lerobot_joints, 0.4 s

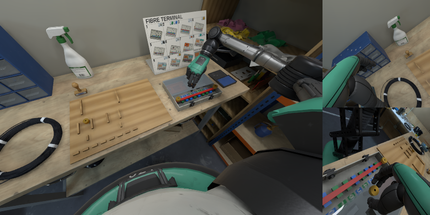R joints 70 57 -68 70 113 -100 -108, 459 -334 965, 0 1 -100, -51 86 1, 31, tips 15 24 124, 24 70 126, 6 70 125, -9 40 66, -21 39 60. L joints 93 86 -40 117 89 -105 37, 361 378 1302, 0 -1 -100, -99 -16 0, 96, tips 15 12 123, 21 -106 124, 4 -106 125, -13 -107 122, -28 -104 102. Torso joints 318. Base. Head -18 52. Camera 94 -23 1364, 54 -19 -82, -30 -95 2
{"right_j1.pos": 70.1, "right_j2.pos": 57.0, "right_j3.pos": -68.2, "right_j4.pos": 69.9, "right_j5.pos": 113.3, "right_j6.pos": -99.8, "right_j7.pos": -107.5, "right_grip.pos": 32, "right_thumb_x.pos": 15.2, "right_thumb_y.pos": 24.1, "right_thumb_z.pos": 124.1, "right_index_x.pos": 23.8, "right_index_y.pos": 70.1, "right_index_z.pos": 125.8, "right_middle_x.pos": 6.5, "right_middle_y.pos": 69.8, "right_middle_z.pos": 125.5, "right_ring_x.pos": -9.5, "right_ring_y.pos": 40.1, "right_ring_z.pos": 65.6, "right_little_x.pos": -21.4, "right_little_y.pos": 39.0, "right_little_z.pos": 59.7, "left_j1.pos": 93.3, "left_j2.pos": 85.9, "left_j3.pos": -40.4, "left_j4.pos": 116.6, "left_j5.pos": 88.9, "left_j6.pos": -105.4, "left_j7.pos": 36.6, "left_grip.pos": 100, "left_thumb_x.pos": 15.1, "left_thumb_y.pos": 12.0, "left_thumb_z.pos": 123.1, "left_index_x.pos": 21.1, "left_index_y.pos": -105.7, "left_index_z.pos": 124.2, "left_middle_x.pos": 4.0, "left_middle_y.pos": -106.2, "left_middle_z.pos": 125.3, "left_ring_x.pos": -12.5, "left_ring_y.pos": -106.9, "left_ring_z.pos": 121.5, "left_little_x.pos": -28.1, "left_little_y.pos": -104.4, "left_little_z.pos": 102.2, "t1.pos": 318.1, "forward.pos": 0.0, "left.pos": 0.0, "turn_left.pos": 0.0, "pan.pos": -17.6, "tilt.pos": 51.9}

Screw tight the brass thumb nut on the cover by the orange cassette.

{"right_j1.pos": 69.9, "right_j2.pos": 57.3, "right_j3.pos": -68.1, "right_j4.pos": 70.3, "right_j5.pos": 113.4, "right_j6.pos": -99.4, "right_j7.pos": -107.1, "right_grip.pos": 22, "right_thumb_x.pos": 15.2, "right_thumb_y.pos": 28.7, "right_thumb_z.pos": 124.7, "right_index_x.pos": 23.7, "right_index_y.pos": 63.8, "right_index_z.pos": 125.8, "right_middle_x.pos": 6.5, "right_middle_y.pos": 64.6, "right_middle_z.pos": 125.5, "right_ring_x.pos": -9.4, "right_ring_y.pos": 40.0, "right_ring_z.pos": 65.3, "right_little_x.pos": -21.2, "right_little_y.pos": 39.0, "right_little_z.pos": 59.8, "left_j1.pos": 93.3, "left_j2.pos": 85.9, "left_j3.pos": -40.4, "left_j4.pos": 116.6, "left_j5.pos": 88.9, "left_j6.pos": -105.4, "left_j7.pos": 36.7, "left_grip.pos": 100, "left_thumb_x.pos": 15.1, "left_thumb_y.pos": 12.0, "left_thumb_z.pos": 123.1, "left_index_x.pos": 21.1, "left_index_y.pos": -105.7, "left_index_z.pos": 124.2, "left_middle_x.pos": 4.0, "left_middle_y.pos": -106.2, "left_middle_z.pos": 125.3, "left_ring_x.pos": -12.5, "left_ring_y.pos": -106.9, "left_ring_z.pos": 121.5, "left_little_x.pos": -28.1, "left_little_y.pos": -104.4, "left_little_z.pos": 102.2, "t1.pos": 318.1, "forward.pos": 0.0, "left.pos": -0.1, "turn_left.pos": 0.0, "pan.pos": -17.6, "tilt.pos": 51.9}
